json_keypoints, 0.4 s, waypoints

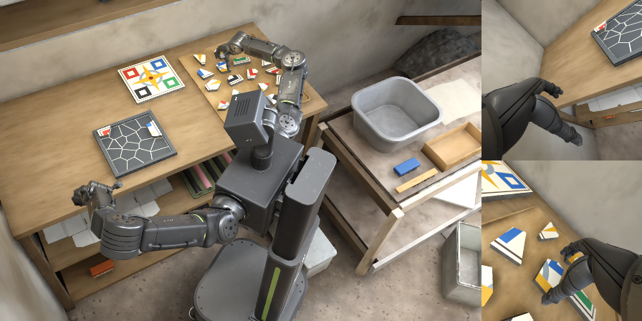R 527 -622 47, 0 0 -100, 88 -48 0, 78, tips 13 -6 104, 20 84 105, 5 85 105, -9 34 56, -18 33 50. L 519 268 111, 0 -1 -100, -98 18 0, 79, tips 13 7 104, 20 -85 106, 5 -85 105, -8 -34 55, -18 -33 50. Base. Camera -242 790 1492, 25 -54 -80, -87 -48 6
{"right": {"points": [527.4, -622.1, 166.7, 484.4, -598.6, 46.8, 570.3, -645.5, 46.7], "thumb": [12.9, -5.9, 104.4], "index": [19.7, 84.5, 105.2], "middle": [5.4, 84.7, 105.3], "ring": [-8.5, 33.7, 55.6], "little": [-18.2, 33.0, 50.2]}, "left": {"points": [518.6, 269.3, 230.6, 469.8, 277.3, 110.6, 567.3, 259.7, 110.7], "thumb": [13.0, 6.9, 104.4], "index": [19.7, -84.7, 105.6], "middle": [5.5, -84.9, 105.4], "ring": [-8.2, -33.9, 55.5], "little": [-17.6, -33.3, 50.0]}, "base": [0.0, 0.0, 0.000]}

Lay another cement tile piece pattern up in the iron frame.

{"right": {"points": [527.6, -620.9, 148.9, 489.0, -600.1, 28.8, 566.0, -642.1, 28.9], "thumb": [13.0, 0.7, 104.5], "index": [19.6, 77.4, 105.2], "middle": [5.4, 78.2, 105.3], "ring": [-8.6, 33.5, 55.8], "little": [-17.5, 32.9, 50.4]}, "left": {"points": [519.0, 269.4, 230.5, 470.0, 277.2, 110.6, 567.4, 259.6, 110.5], "thumb": [12.9, 7.4, 104.3], "index": [19.6, -83.8, 105.6], "middle": [5.5, -84.7, 105.4], "ring": [-8.2, -33.9, 55.8], "little": [-18.2, -33.4, 49.3]}}
